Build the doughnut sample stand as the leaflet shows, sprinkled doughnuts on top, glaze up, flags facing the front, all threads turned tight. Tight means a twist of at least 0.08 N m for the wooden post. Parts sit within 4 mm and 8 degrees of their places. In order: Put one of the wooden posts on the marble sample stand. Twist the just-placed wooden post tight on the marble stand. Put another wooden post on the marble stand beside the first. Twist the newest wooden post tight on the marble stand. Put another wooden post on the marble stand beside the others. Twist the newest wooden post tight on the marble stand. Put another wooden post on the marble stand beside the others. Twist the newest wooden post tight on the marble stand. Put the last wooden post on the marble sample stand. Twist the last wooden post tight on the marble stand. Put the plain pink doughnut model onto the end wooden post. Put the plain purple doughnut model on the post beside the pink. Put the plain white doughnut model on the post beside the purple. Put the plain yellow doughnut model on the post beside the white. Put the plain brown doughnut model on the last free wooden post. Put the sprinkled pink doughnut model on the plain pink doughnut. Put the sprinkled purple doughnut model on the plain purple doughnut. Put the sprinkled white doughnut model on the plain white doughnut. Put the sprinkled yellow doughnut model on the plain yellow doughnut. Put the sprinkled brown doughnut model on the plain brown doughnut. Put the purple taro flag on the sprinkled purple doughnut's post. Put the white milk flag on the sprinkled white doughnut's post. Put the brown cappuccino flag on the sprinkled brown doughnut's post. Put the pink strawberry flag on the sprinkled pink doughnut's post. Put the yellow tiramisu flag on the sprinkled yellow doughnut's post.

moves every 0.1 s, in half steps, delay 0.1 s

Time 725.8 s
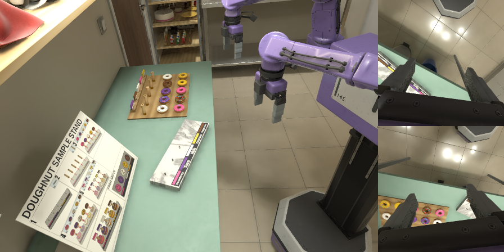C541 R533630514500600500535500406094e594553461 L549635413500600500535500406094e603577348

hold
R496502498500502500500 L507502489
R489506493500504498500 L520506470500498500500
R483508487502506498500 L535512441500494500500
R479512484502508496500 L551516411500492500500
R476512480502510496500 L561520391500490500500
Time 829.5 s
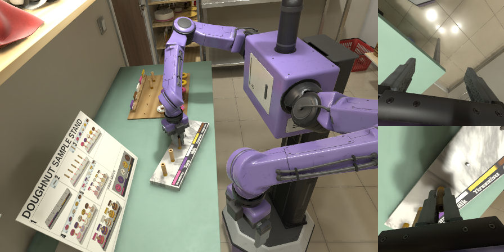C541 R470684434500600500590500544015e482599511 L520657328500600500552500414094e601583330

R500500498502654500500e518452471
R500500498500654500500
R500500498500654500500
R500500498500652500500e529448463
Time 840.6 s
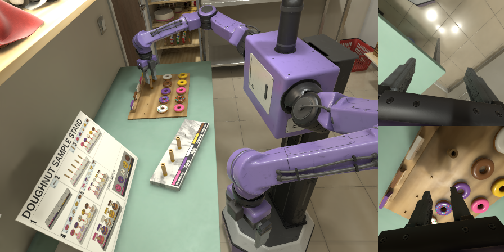C541 R429672546500600499563500578036e510606567 L520657328500600500552500414094e602583330

R468522587502422502500
R480532556
R488530529
R494520512500494500500
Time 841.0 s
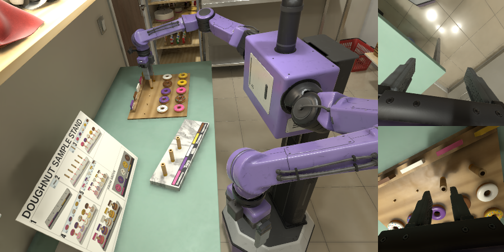C541 R425676560500600500526500597036e508608566 L520657328500600500552500414094e602583330

R498508502500498500500
hold
hold
hold
R500512502
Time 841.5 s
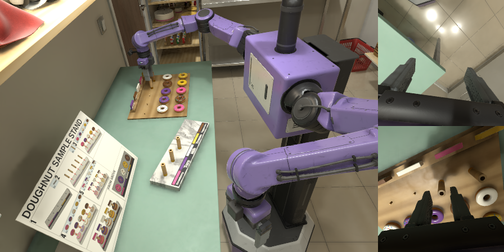C541 R424678561500600500525500597036e507609565 L520657328500600500552500414094e601583330

R500526502e500516502
R502544502e498518500
R502550502e498520500
R502550502
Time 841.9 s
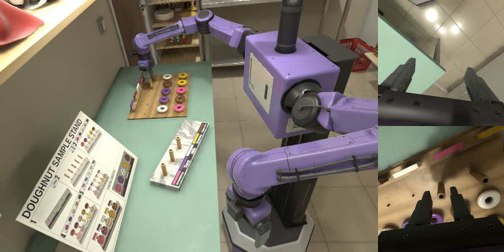C541 R425682561500600500525500597036e507610565 L520657328500600500552500414094e601583330

R502540500
R502528500
hold
hold
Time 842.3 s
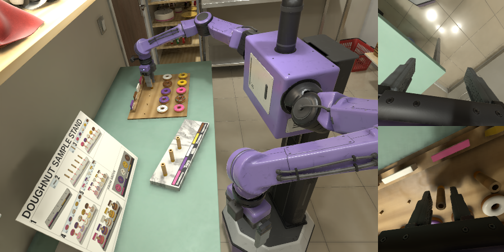C541 R425688561500600500525500597036e506612565 L520657328500600500552500414094e601583330

R500500500500500502474
hold
hold
R500500500500500500500
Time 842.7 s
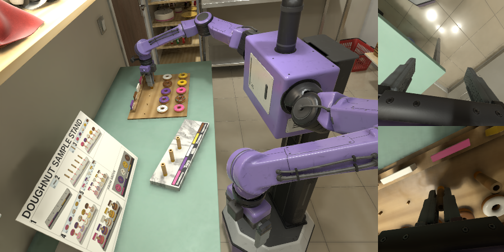C541 R425688561500600500525500597015e506613565 L520657328500600500552500414094e601583330

hold
R500500500500500500494
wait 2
R500476500
R501452496500498500500
R511428475500488500500
R523422450500476498500
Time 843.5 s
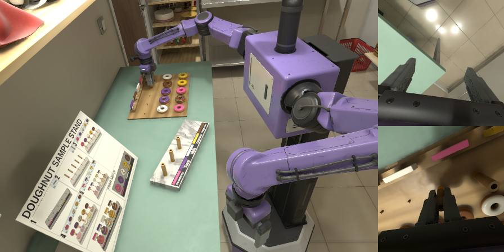C541 R425686561499600500525500597015e507612566 L520657328500600500552500414094e601583330

R541440417500460498500
R554464394500448498500
R562486375500440498500
R565498369500436498500
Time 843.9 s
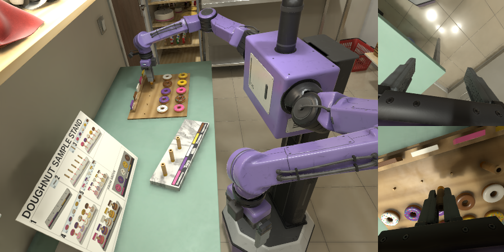C541 R429676551499600500508500600015e511609568 L520657328500600500552500414094e601583330

R566500366500434498500e505500503
R566502366500434498500e495502497
R566500366498434498500
R566500366498434498500
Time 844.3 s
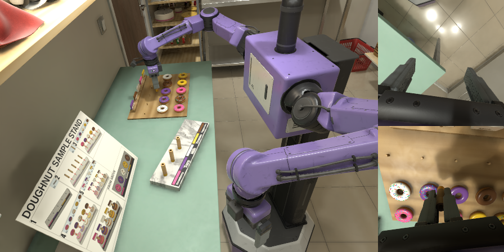C541 R439675530500600501473499596015e512609569 L520657328500600500552500414094e601583330

R566500366498434498500
R566500366500434500500
R566502366500434500500
R566502366500434500500
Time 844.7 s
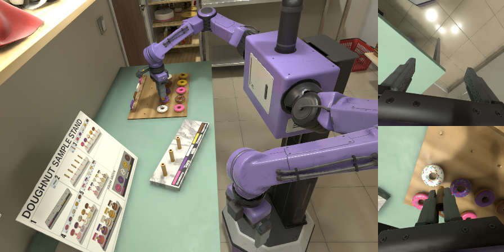C541 R449675509500600500441500581015e508607566 L520657328500600500552500414094e601583330

R566502366498434498500e449484446
R567500368498434498500e445488437
R567500368498436498500e443490429
R567500368500436498500e444484423
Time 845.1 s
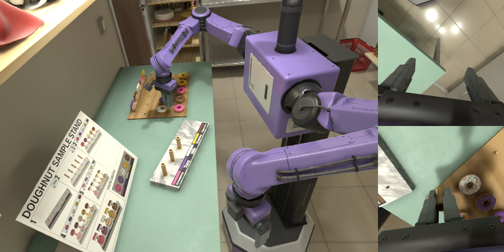C541 R459675488500600501416500555015e501604558 L520657328500600500552500414094e601583330

R567500368500436500500e443488410
R565500369498434500500
R562502375498436498500
R555508389498440498500
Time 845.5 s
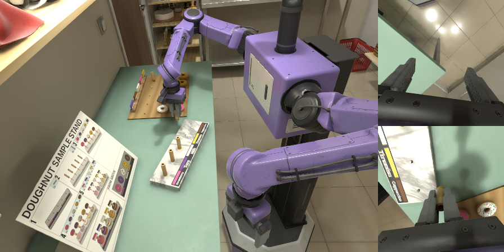C541 R468675467500600501403500522015e491602545 L520657328500600500552500414094e602583330

R541520417498458498500
R525530447498476500500
R513528475
hold
